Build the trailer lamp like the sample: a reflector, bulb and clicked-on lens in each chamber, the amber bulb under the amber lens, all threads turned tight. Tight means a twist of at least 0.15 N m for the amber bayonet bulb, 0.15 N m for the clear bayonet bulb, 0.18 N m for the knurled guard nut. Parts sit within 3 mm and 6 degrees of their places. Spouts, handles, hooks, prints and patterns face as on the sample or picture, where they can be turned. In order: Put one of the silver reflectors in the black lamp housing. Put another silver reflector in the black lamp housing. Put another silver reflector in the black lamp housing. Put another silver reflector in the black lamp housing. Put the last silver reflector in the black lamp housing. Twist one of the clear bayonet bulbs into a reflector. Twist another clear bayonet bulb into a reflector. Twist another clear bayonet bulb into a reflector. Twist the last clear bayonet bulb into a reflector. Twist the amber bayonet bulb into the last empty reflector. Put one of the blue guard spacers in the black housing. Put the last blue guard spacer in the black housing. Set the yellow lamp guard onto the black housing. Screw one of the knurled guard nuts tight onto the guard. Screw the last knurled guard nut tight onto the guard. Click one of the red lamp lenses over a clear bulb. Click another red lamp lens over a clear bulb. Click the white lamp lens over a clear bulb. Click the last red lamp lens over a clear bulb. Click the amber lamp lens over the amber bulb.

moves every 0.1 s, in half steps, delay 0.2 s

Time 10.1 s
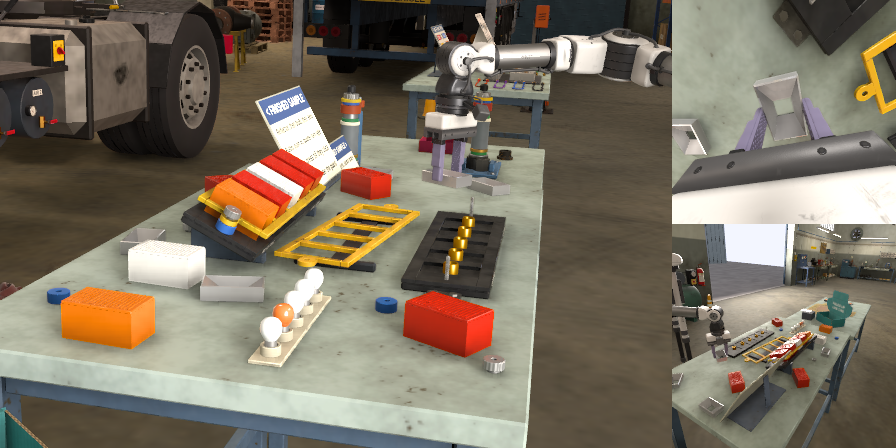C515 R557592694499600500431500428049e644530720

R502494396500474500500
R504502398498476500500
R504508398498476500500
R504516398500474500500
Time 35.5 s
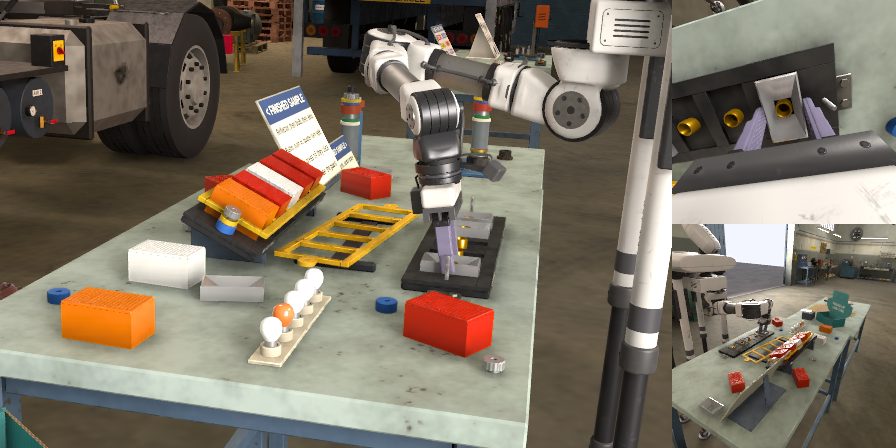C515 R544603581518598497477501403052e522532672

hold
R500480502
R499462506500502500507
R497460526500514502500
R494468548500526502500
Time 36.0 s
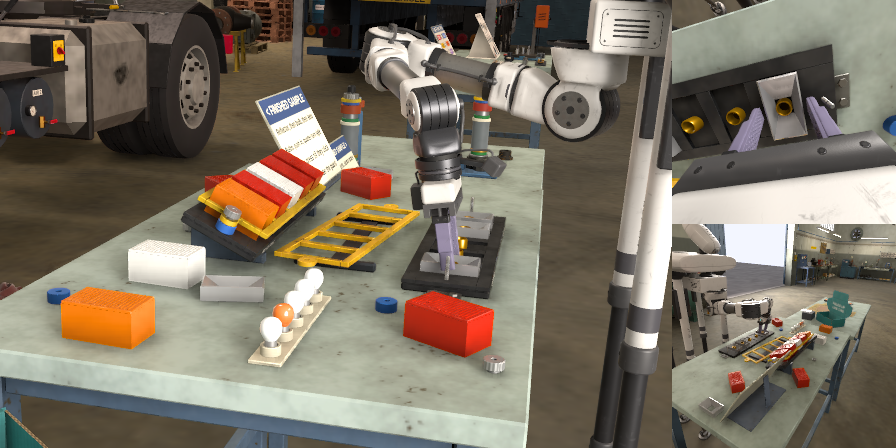C515 R544600581518598497477501403061e522531672

R491476563502532502500
R488482571502536502500
R489484573502538500500
R489484573502538500500
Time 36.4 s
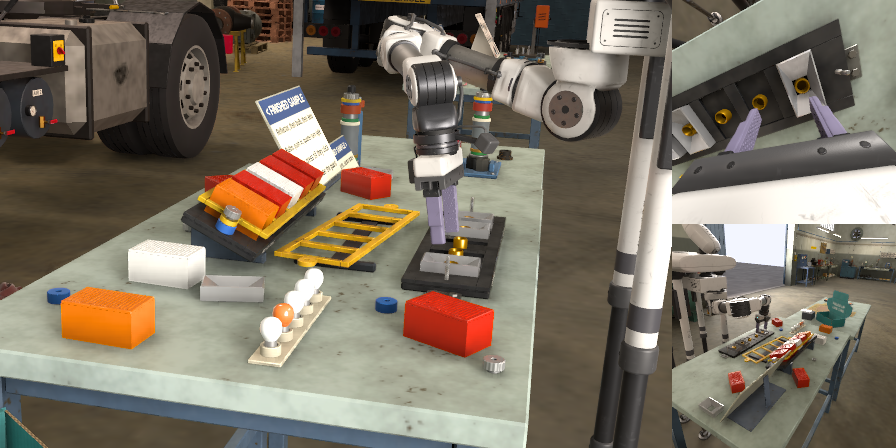C515 R543594590515599494461500408068e531526683

R487484573502536502500
R487484575502536502500
R489482575502538500500
R489482575502538500500
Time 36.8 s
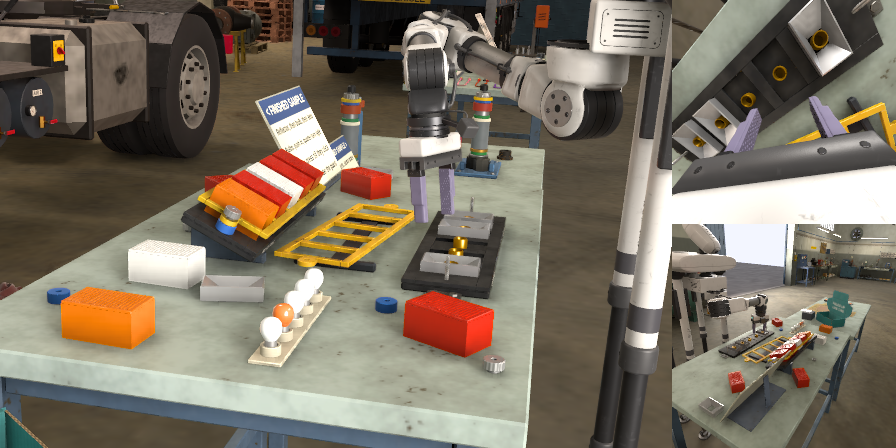C515 R540590608512599490434500425068e548524700

R487484573502538502500
R489484573502536502500e597490535
R489482575504536500500
R487482575504538500500
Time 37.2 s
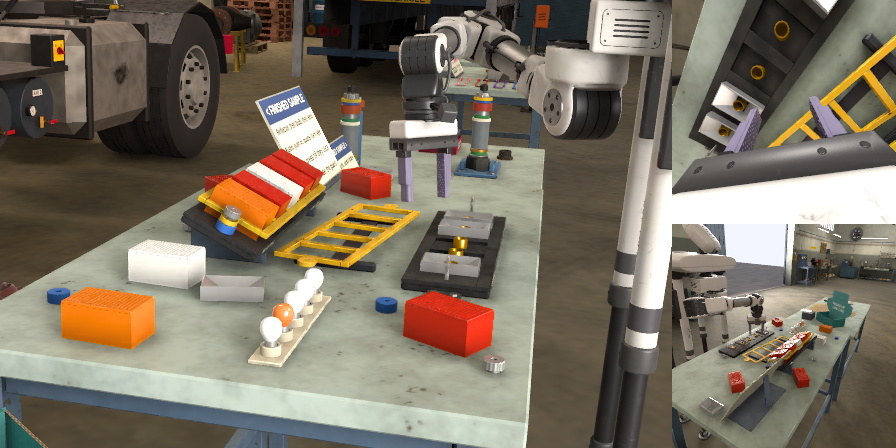C515 R538586625507599488416500447068e569523712

R487484573502538500500
R489484573502536500500
R489484575502536500500
R487484575504538500500
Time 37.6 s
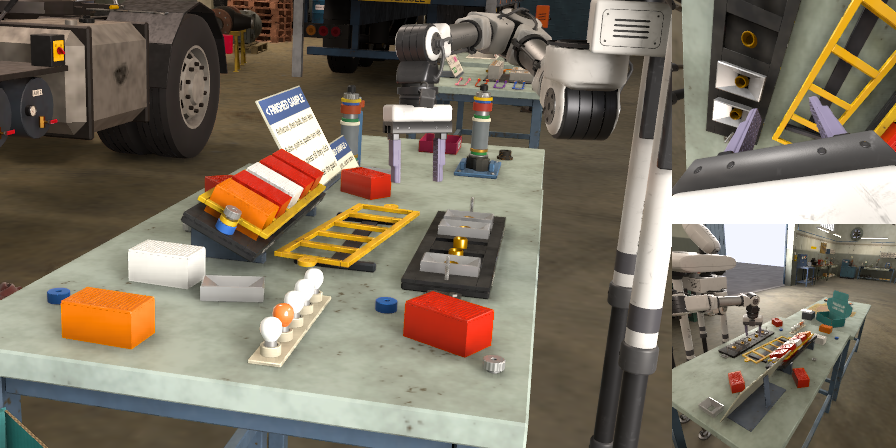C515 R536583641504599488404501472068e589522717

R487484575504538500500
R489486575502538500500
R489490575502538500500
R489494575504536500500
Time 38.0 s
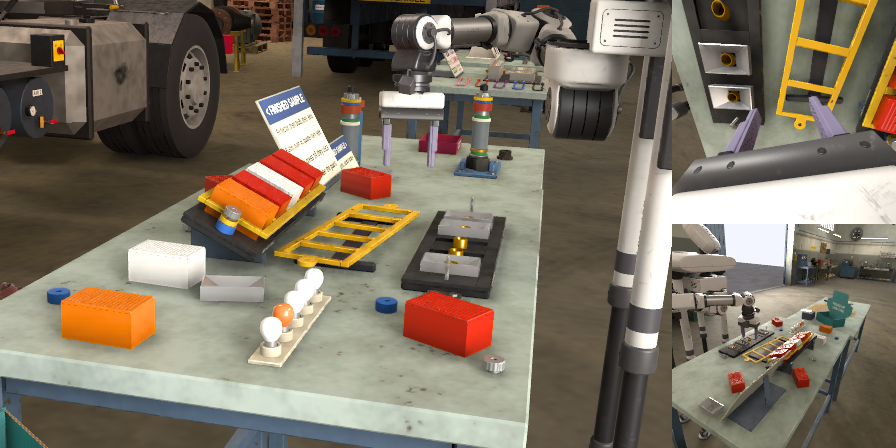C515 R534579656501599489400501497068e604521718

R489498575504536500500
R491500575502538500500
R491504575502538498500
R491506575502538498500
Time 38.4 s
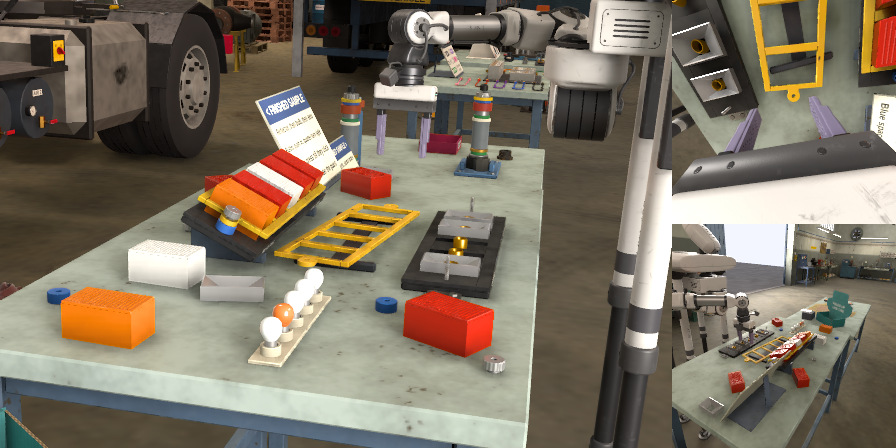C515 R532578672498600491403500525068e614521717

R491510575504538500500e519494494
R493514576504536500500e517492494
R493516576502536498500
R493518576502538498500
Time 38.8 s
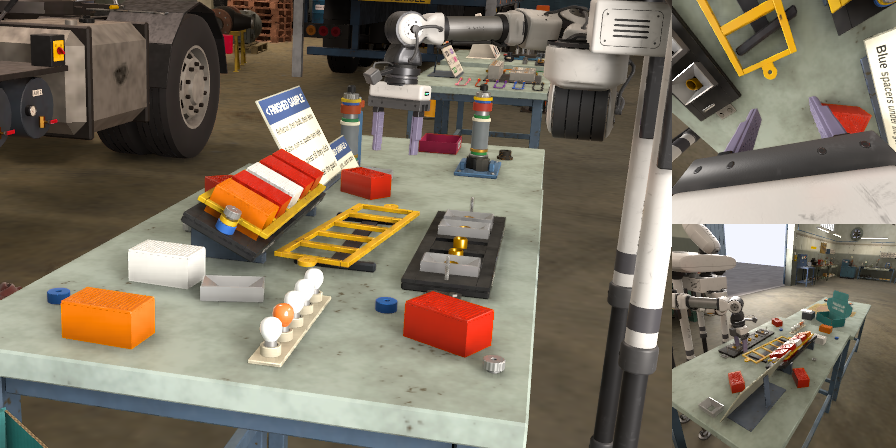C515 R530580691496600494416500555068e619520716

R493518576502538500500
R493518576502538500500
R493518576502538498500
R493518576502536498500
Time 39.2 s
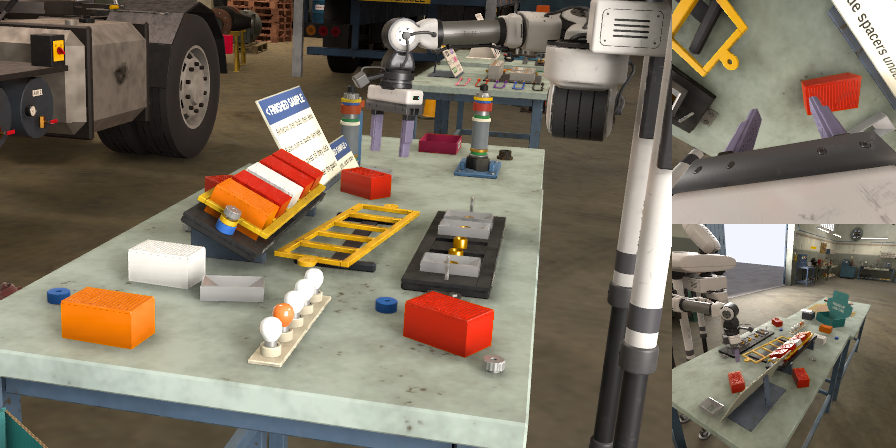C515 R529584708496600496435501576068e621520715

R493518576502536498500
R495518576502538498500
R493518574502538498500
R493518574500538498500
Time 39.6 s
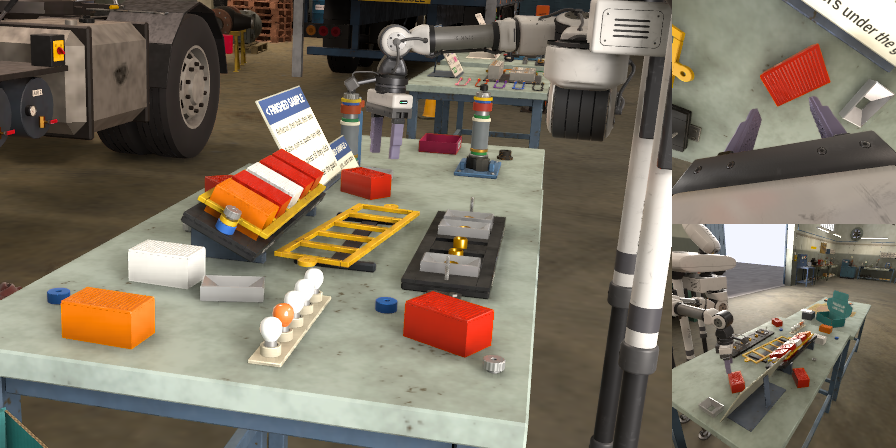C515 R528587722497600498456501590068e619521716

R493518576500538498500
R493518576502536498500
R495518576502536498500
R495518576502538498500
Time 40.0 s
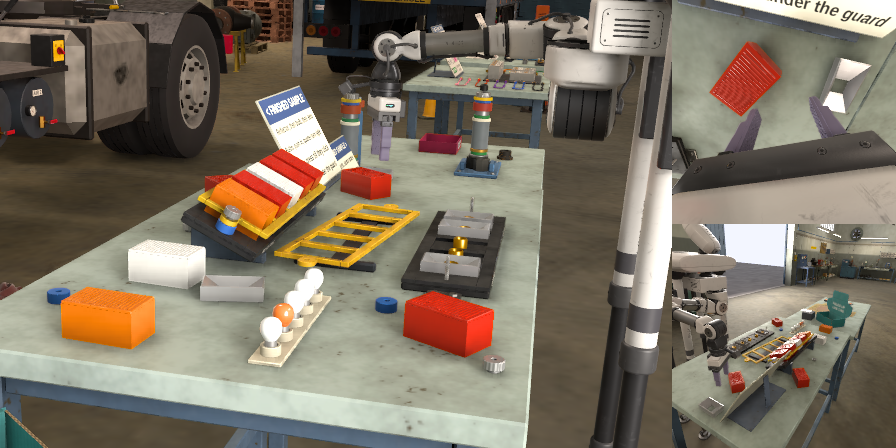C515 R527592741498600499487501599068e615524717

R493518574500536500500
R494518566500534500500
R496512552500526498500
R498508534502518498500
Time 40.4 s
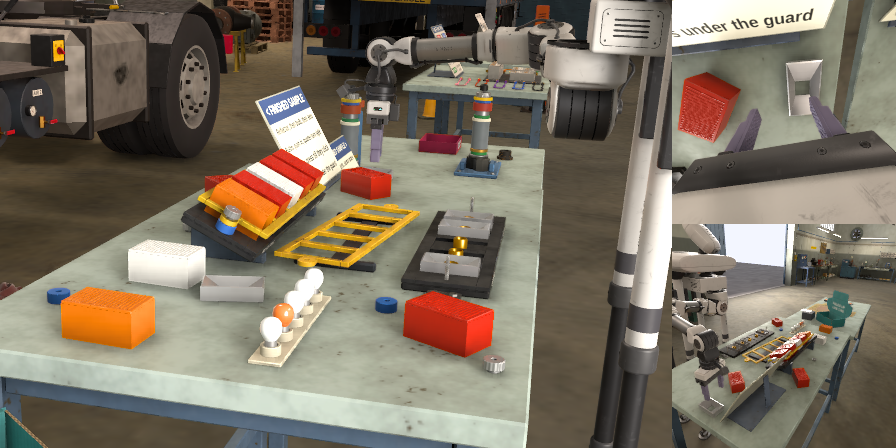C515 R526596755499600499511501599068e608527719

R498504516
R499500506
hold
hold
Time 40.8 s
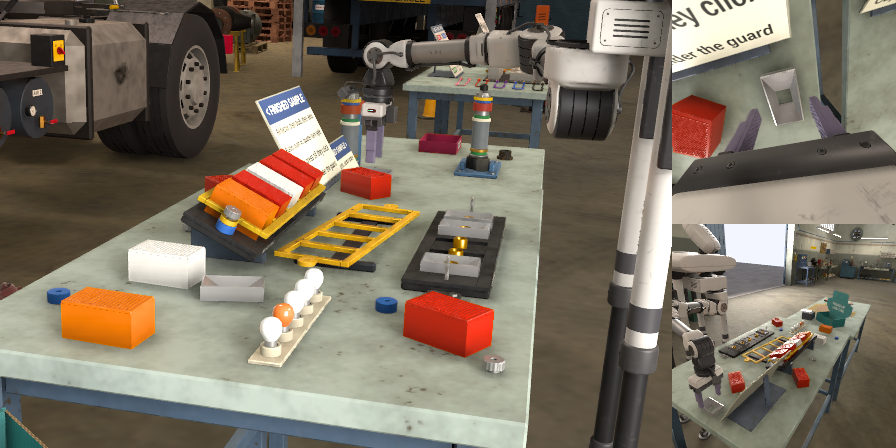C515 R525598763500600500525500597068e604529720

R500512500
R500524500
R500532500
R500532500
R500530500
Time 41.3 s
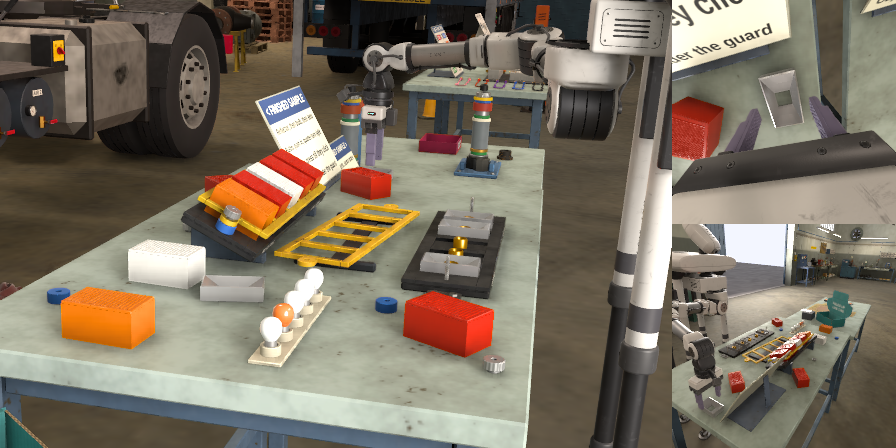C515 R525599763500600500525500597068e604530720

R500524500
hold
R500504500
R500500500500500500478
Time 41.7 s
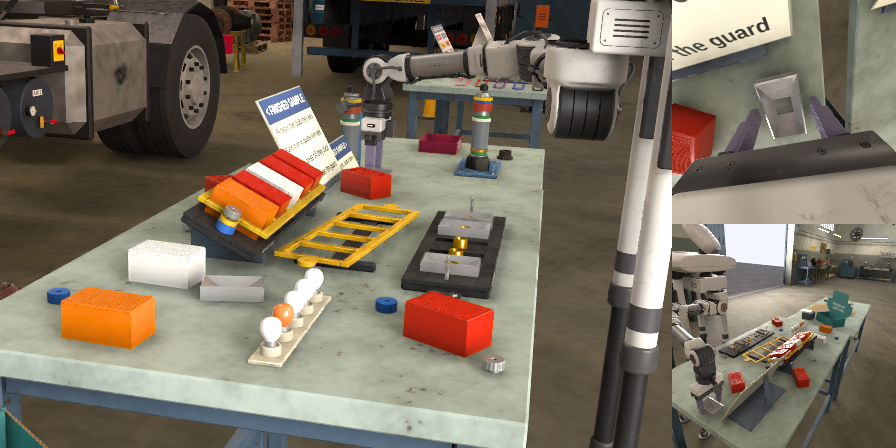C515 R525607763500600500525500597068e603533720

hold
hold
hold
hold
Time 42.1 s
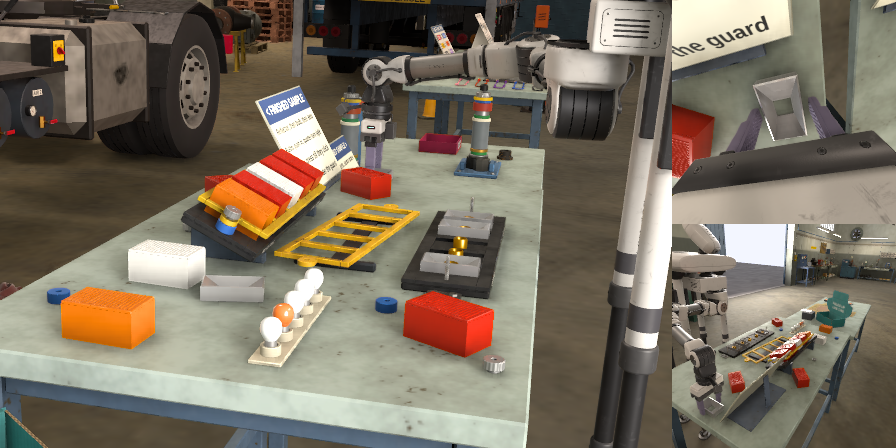C515 R525607763500600500525500597058e603534720

hold
hold
R500500500500500500496
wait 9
R500480500
R500458500
R500436500
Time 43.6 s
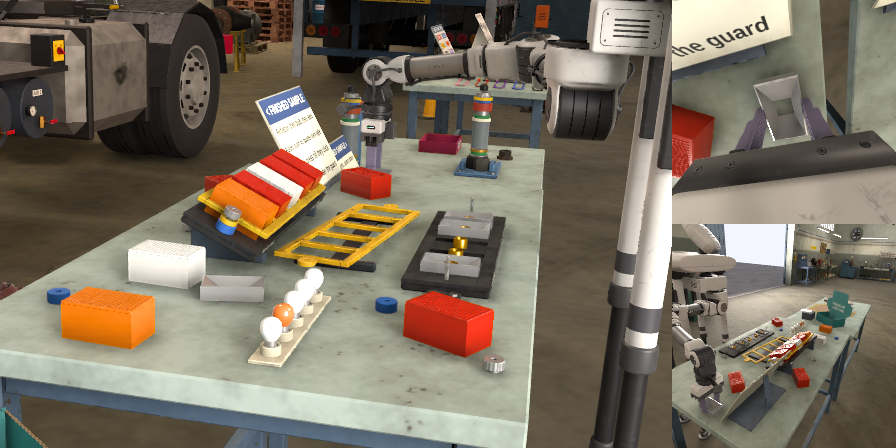C515 R525607763500600500525500597049e603534720

R500426500
R500438500
R500458500
R500480500
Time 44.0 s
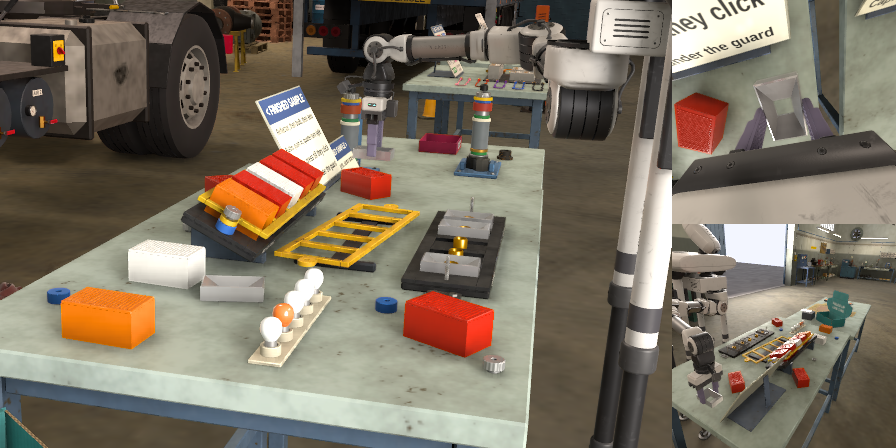C515 R525595763500600500525500597049e604528719

hold
hold
R500500500
B497503500
B491509500
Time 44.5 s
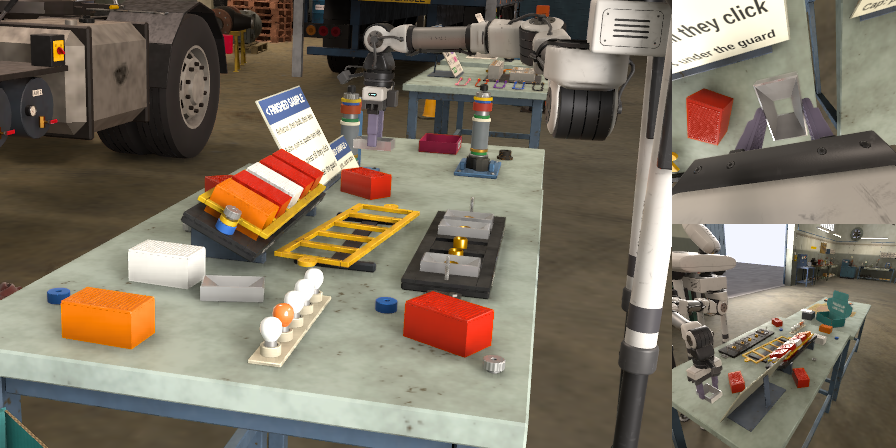C515 R525589763500600500525500597049e603525719

B485516500
B480523500
B475529500
B471533500
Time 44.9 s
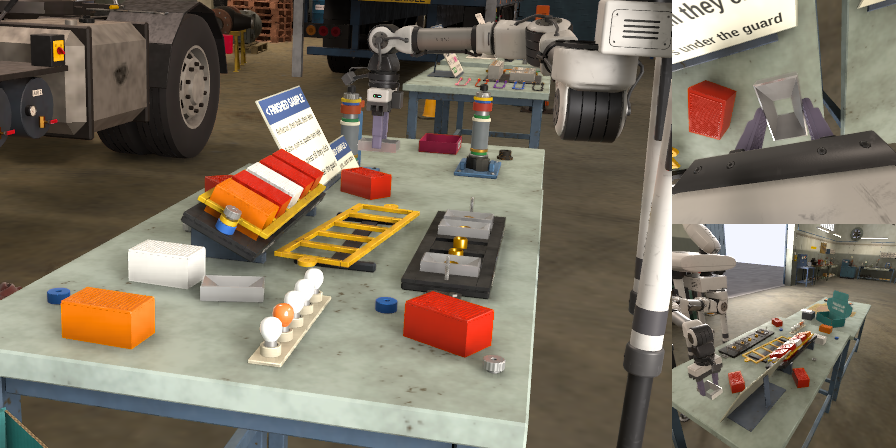C515 R529589758500600500525500597049e606525714

B468536501
B466538501
B465540500
B465540500
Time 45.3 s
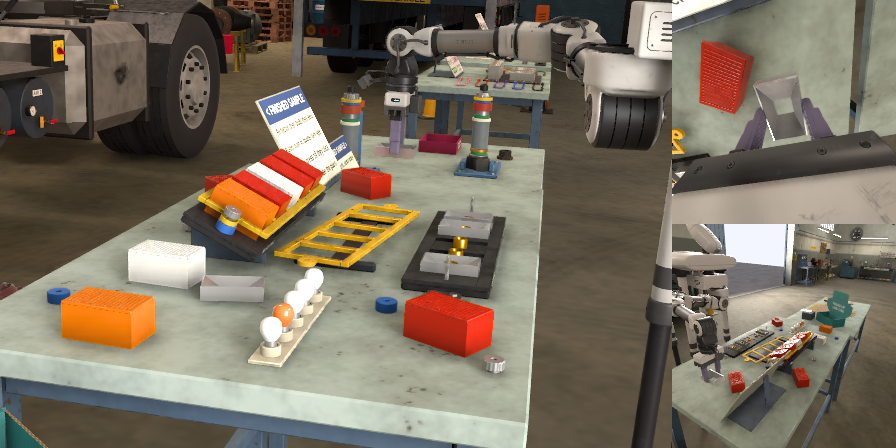C515 R536589743500600500525500597049e614525698

B465539500
B467537500
B470534500
B474530501
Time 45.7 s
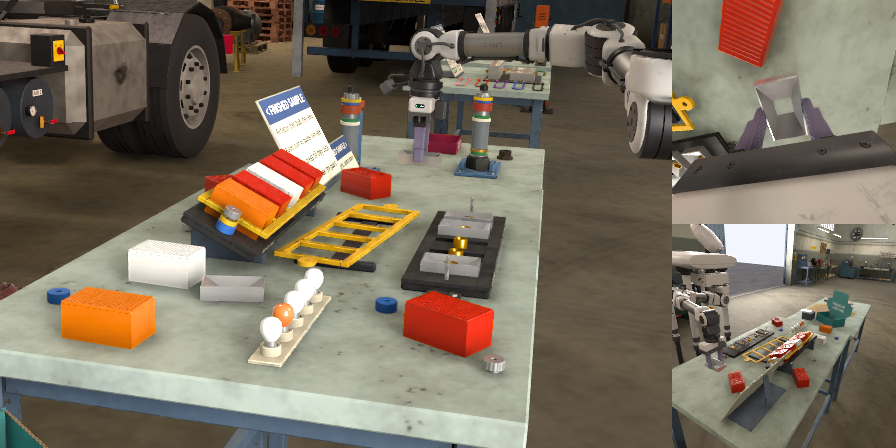C515 R547589722500600500525500597049e625525678

B478525501
B483519500
B489513500
B495506500
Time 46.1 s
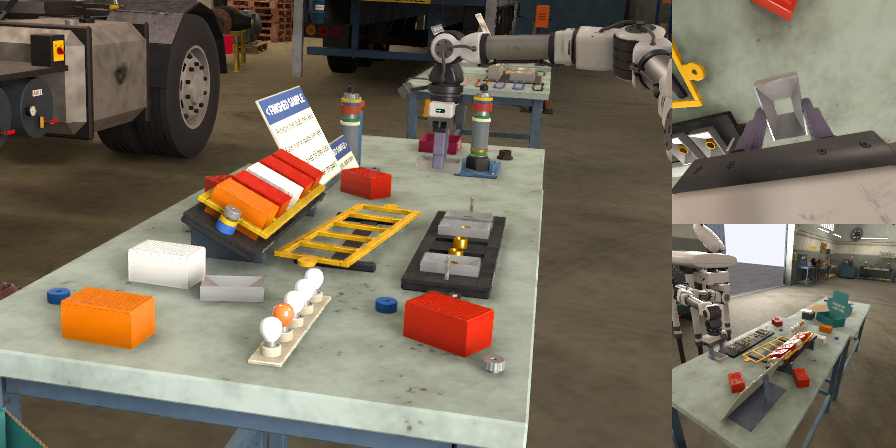C515 R555589706500600500525500597049e633525662

hold
hold
hold
hold
